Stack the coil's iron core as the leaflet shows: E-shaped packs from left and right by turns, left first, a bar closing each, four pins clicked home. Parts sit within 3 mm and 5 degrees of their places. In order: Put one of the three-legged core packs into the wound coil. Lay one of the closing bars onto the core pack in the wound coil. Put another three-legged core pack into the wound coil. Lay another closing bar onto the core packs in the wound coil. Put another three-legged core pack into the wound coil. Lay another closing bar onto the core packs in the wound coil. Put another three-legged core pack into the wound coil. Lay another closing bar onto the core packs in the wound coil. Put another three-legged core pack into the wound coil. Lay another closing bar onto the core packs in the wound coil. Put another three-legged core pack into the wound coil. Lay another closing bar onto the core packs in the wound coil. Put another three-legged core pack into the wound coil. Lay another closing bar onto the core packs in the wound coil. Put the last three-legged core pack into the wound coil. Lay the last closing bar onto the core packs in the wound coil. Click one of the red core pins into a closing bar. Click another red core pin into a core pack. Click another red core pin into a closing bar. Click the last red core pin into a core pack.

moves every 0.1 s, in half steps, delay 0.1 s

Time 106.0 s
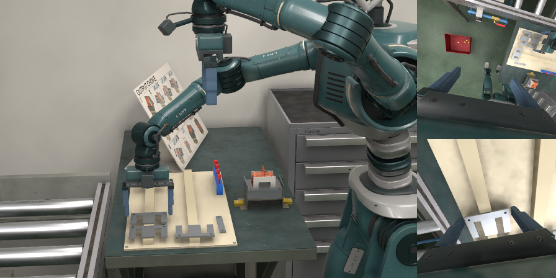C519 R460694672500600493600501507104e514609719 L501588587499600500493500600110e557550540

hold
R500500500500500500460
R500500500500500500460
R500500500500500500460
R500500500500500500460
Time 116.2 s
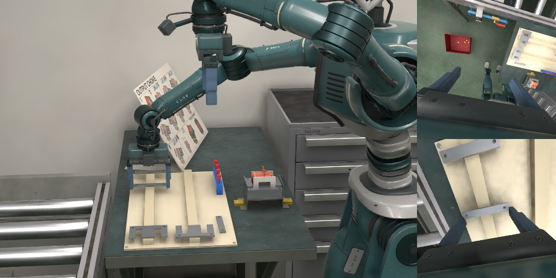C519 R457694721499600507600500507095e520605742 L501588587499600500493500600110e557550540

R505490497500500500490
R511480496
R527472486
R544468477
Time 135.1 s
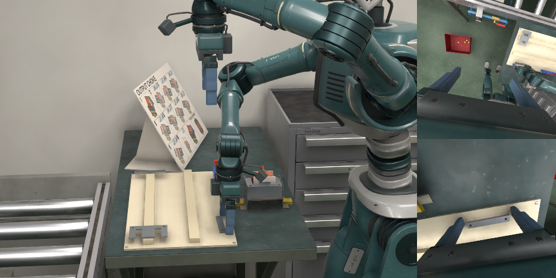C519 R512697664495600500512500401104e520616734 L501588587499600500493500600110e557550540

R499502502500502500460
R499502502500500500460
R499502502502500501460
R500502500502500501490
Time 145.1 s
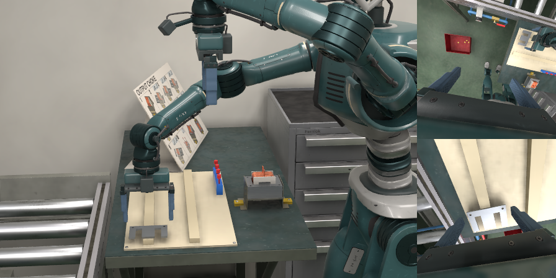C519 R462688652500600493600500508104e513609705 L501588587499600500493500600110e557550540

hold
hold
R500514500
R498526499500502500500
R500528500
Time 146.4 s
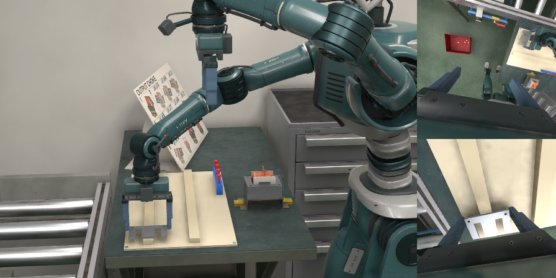C519 R461694652500600493600500507096e514612702 L501588587499600500493500600110e557550540

R500498500500500500490
R502488504500500500490
R507478511
R517472529
R530468549
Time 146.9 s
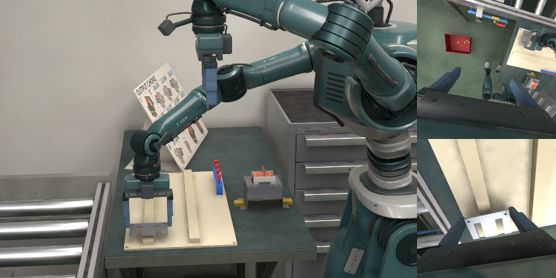C519 R463691654500600493600501508096e513609709 L501588587500600500493500600110e557550540

R538470571
R544474586
R546478593
R547480594e530470603
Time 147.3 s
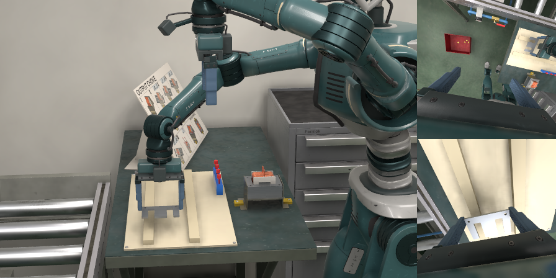C519 R471685670500600493600501507096e516603733 L501588587500600500493500600110e557550540

R549482596e536474596
R550482594e544478592
R554484592e551480587
R558486590e561480587
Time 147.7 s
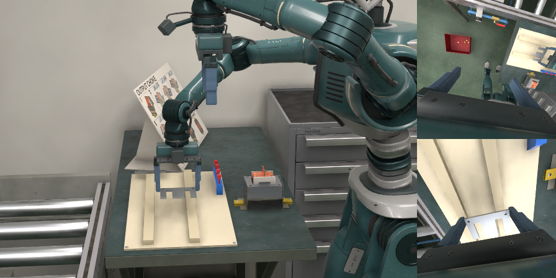C519 R482681691500600493600501507096e526598754 L501589587500600500493500600110e557550540

R565486585e567480582
R570486579
R578488573
R584490565
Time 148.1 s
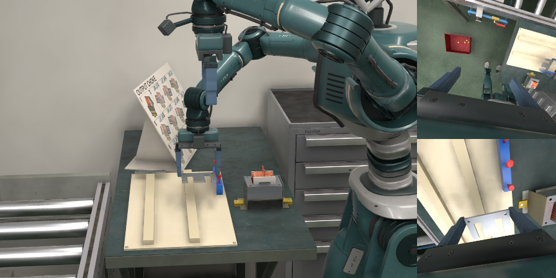C519 R497678710500600493600501507096e542594771 L501588587499600500493500600110e557550540

R589492558
R592494551
R596498544
R595504538
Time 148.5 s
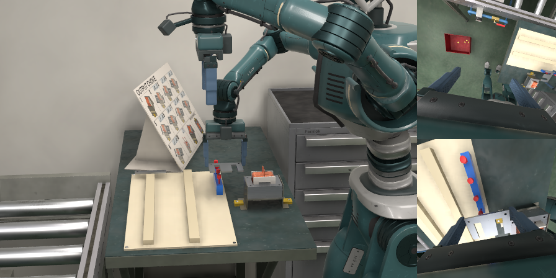C519 R517676722500600493600501507096e563593782 L501588587500600500493500600110e557550540

R584512526
R567516513498502499500
R546516501
R528514494
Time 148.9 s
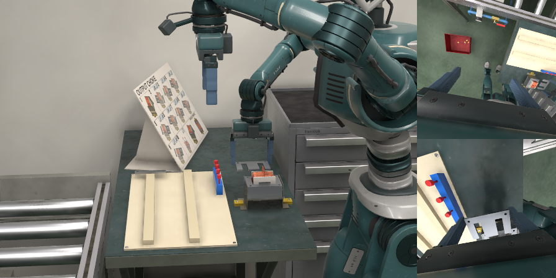C519 R534679727500600492600500507096e576593785 L501588587500600500493500600110e557550540

R512508494
hold
hold
hold
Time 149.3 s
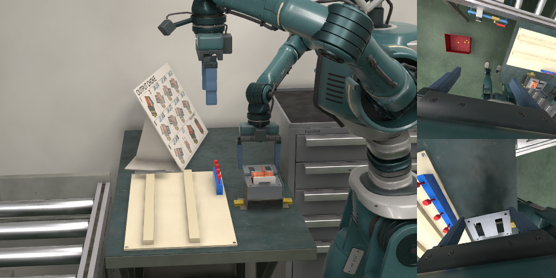C519 R537680726500600492600500507096e576593785 L501588587499600500493500600110e557550540

R499500494
R500502487
R501504483
R501502480
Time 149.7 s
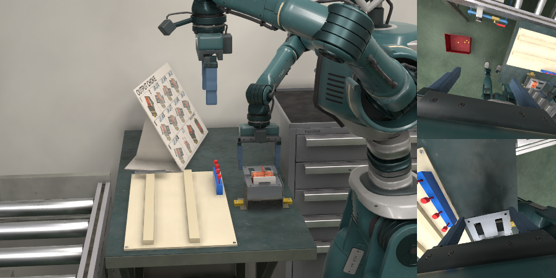C519 R537681724500600492600500506096e574594785 L501588587499600500493500600110e557550540

R502500478
R502500476e469498493
R502498466e459500487
R501498460e454506484
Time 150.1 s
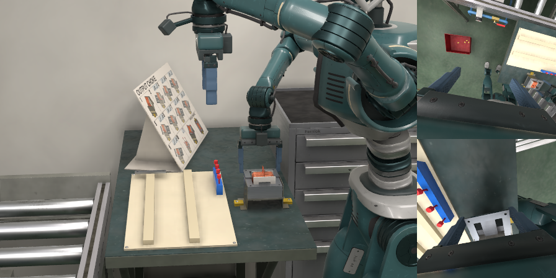C519 R537681718500600493600500507096e567594783 L501588587499600500493500600110e557550540

R503500471e472512487
R501500486500500500510e485506493
R501500496500500500505
R500500503
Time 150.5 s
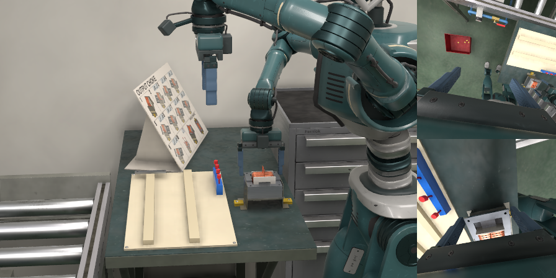C519 R537681714500600493600500507102e562595782 L501588587499600500493500600110e557550540

R499500517
R496500530
R498502524
R500504510500498500500
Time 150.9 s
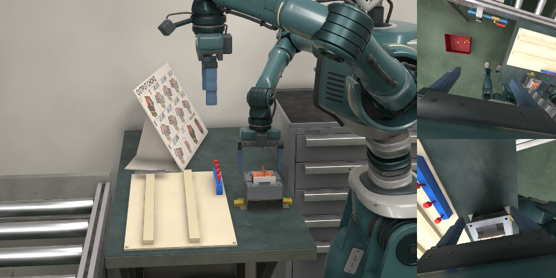C519 R537681718500600493600500507101e567594783 L501588587499600500493500600110e557550540

hold
hold
R501500498500500500490
hold
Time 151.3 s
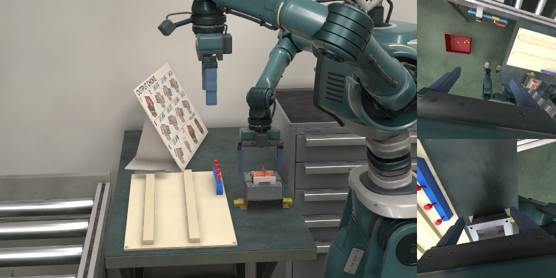C519 R537682718500600493600500507100e567594783 L501588587499600500493500600110e557550540

R500500500
hold
R501500498
R502500488
R502500476
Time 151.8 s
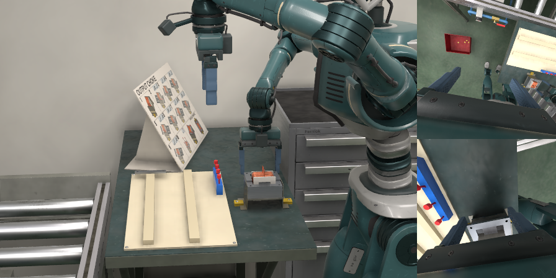C519 R537682718500600493600500507091e566595783 L501588587499600500493500600110e557550540

R502500476
R501500483
hold
R500500497
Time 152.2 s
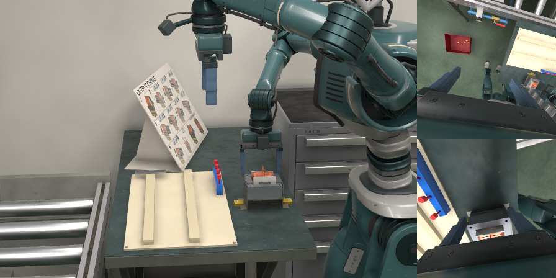C519 R537682714501600493600500507091e562596782 L501588587499600500493500600110e557550540

hold
hold
hold
R494494511
R484490523500500500513
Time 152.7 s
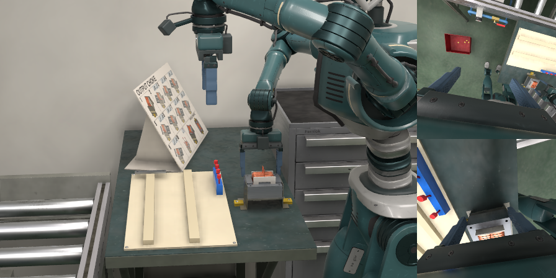C519 R537681714501600493600500507091e563595782 L501588587499600500493500600110e557550540

R464490535
R445490543503500500500
R422492546504500501500
R408494544504500501500
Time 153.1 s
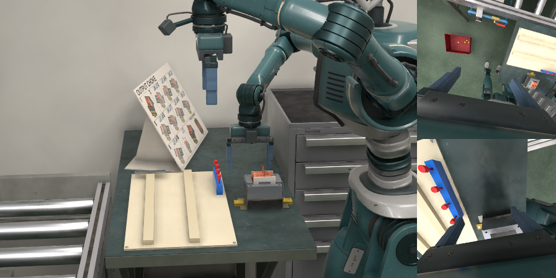C519 R525679723500600494600500507104e564594783 L501588587499600500493500600110e557550540

R402496539506500499500
R400498535507500501500e447492480
R400498535
R399498537504500501500
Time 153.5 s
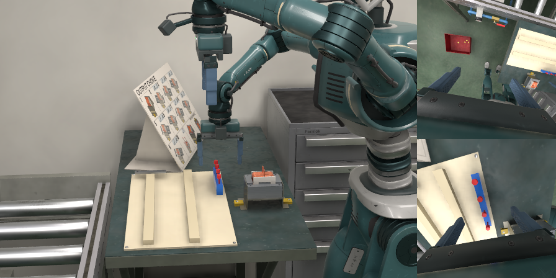C519 R503679732500600498600500507104e554593778 L501589587499600500493500600110e557550540

R400500535506498502500
R398500534506498502500
R400502535506500502500
R400506535506500502500
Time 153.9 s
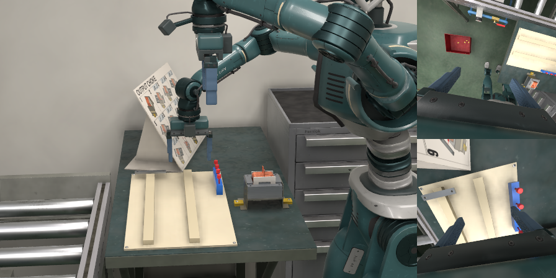C519 R480679739500600502600500508104e541594771 L501588587499600500493500600110e557550540

R402512536507500501500
R406516535
R421524529504500501500
R438528522506500502500
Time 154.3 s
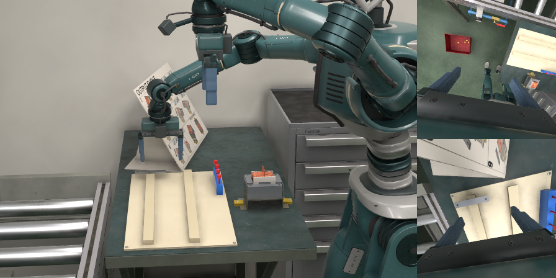C519 R460682746500600506600499508104e528599757 L501588587499600500493500600110e557550540

R465528515
R484524507
R495514503
hold
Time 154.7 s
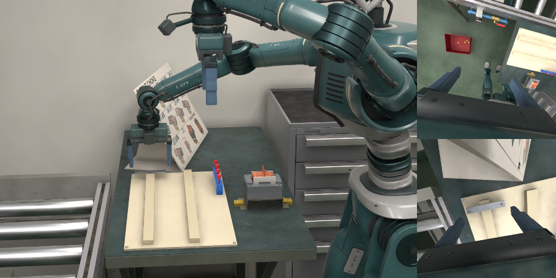C519 R455687748499600507600500508104e524604751 L501588587499600500493500600110e557550540

R500502500
hold
hold
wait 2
R500514500
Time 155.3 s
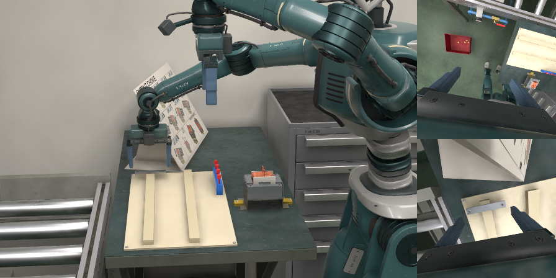C519 R455687748499600508600500508104e524604751 L501588587499600500493500600110e557550540

R501528498500502500500
R500530497
R500524500
R500514500
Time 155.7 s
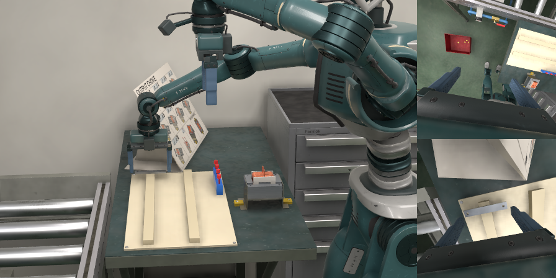C519 R455693748499600507600500507104e524607748 L501588587500600500493500600110e557550540

R500506500
hold
hold
R500500500500500500460
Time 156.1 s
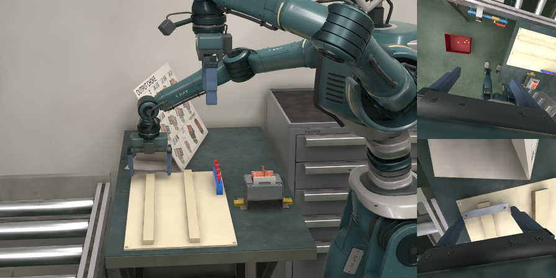C519 R455694748499600507600500507104e524608748 L501588587499600500493500600110e557550540

R500500500500500500460
R500500500500500500460
R500500500500500500460
R500498500500500500490
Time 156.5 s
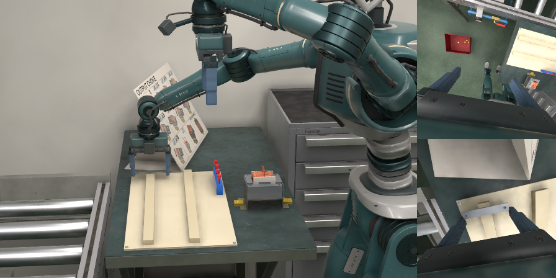C519 R455694748499600507600500507095e524608748 L501588587499600500493500600110e557550540

R504490495500500500490
R510480490500500500490
R523472475
R538470459e522460540
